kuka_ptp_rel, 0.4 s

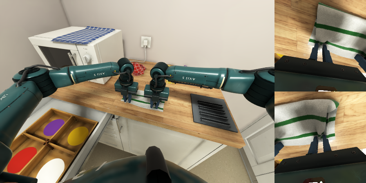R joints 89 16 -99 85 -90 82 -105, 475 -29 166, -1 -1 -100, -10 -100 1, 16. L joints 82 30 -88 89 -98 88 -126, 497 122 166, 1 2 -100, -10 -100 -2, 16. Torso joints 413. Base. Head 8 42. Camera 112 12 588, 73 10 -67, 14 -99 0

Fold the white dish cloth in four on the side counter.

R: PTP_REL {A1 0.07, A2 1.50, A3 -0.11, A4 1.28, A5 -0.15, A6 -0.11, A7 -0.20}
R: GRIP(30.8)
L: PTP_REL {A1 -0.06, A2 0.91, A3 0.00, A4 0.17, A5 0.00, A6 -0.15, A7 -0.71}
L: GRIP(27.3)
